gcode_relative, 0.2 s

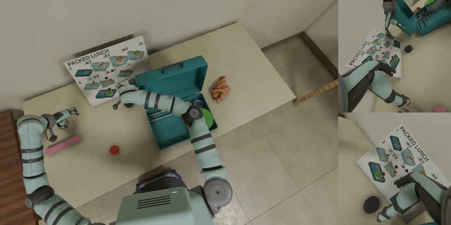R 678 0 943, 0 0 -100, 98 20 0, 78, tips 13 -6 105, 18 85 106, 3 85 106. L 628 277 950, 0 -1 -100, -62 78 -1, 66, tips 12 0 104, 18 -79 105, 4 -78 105. Base. Camera 240 -51 1823, 28 -16 -95, -36 -93 5

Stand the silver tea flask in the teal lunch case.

T1 G91 G1 X7.1 Y-1.6 Z-38.6 A0.2 B0.3 C-8.1 S78.2
T2 G91 G1 X15.1 Y42.3 Z0.3 A-0.3 B0.0 C0.7 S65.9
